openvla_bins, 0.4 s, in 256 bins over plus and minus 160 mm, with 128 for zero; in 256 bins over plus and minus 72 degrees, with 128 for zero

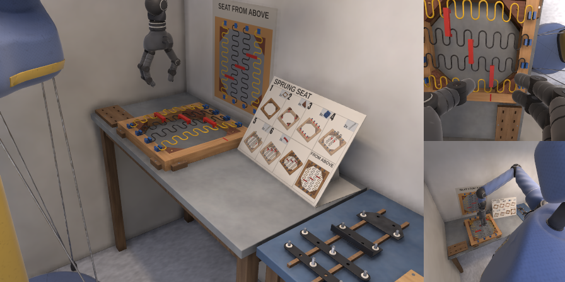R -191 -234 1475, 0 89 45, -82 25 -51, 59, tips 0 -42 177, 15 40 178, -15 40 178. Base. Camera 696, 0 -89 -45

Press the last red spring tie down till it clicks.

done
